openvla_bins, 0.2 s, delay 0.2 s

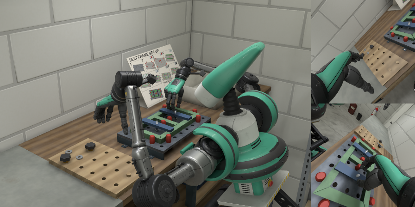R 94 16 1705, -4 93 37, -60 27 -75, 36, tips 15 21 124, 24 72 125, 7 72 125, -10 42 56, -22 41 51. L -135 72 1181, -1 92 40, 64 31 -70, 96, tips 15 12 123, 21 -106 124, 4 -106 125, -13 -107 122, -28 -104 102. Base. Camera 804, 1 -92 -40

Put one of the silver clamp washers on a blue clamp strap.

116 121 125 127 154 139 120 128 128 128 128 128 128 128 128 128 128 128 128 128 128 128 128 128 128 128 128 128 255 128 128 128 128 128 128 128 128 128 128 128 128 128 128 128 128 128 128
